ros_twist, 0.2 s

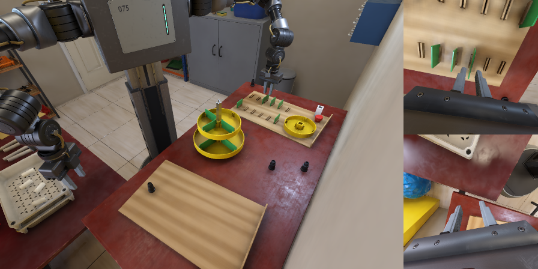R 384 -405 140, 0 0 -100, -81 59 0, 40. L 242 576 69, 1 0 -100, -95 -31 -1, 22. Base. Camera 938 -217 679, -65 34 -68, 50 87 -5

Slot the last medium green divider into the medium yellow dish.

right_twist: {linear: {x: 0.000, y: 0.000, z: 0.000}, angular: {x: 0.00, y: 0.00, z: 0.00}}
right_gripper: {position: 0.040}
left_twist: {linear: {x: -0.001, y: 0.000, z: -0.081}, angular: {x: 0.01, y: 0.03, z: 0.00}}
left_gripper: {position: 0.022}
cmd_vel: {linear: {x: 0.000, y: 0.000}, angular: {z: 0.00}}
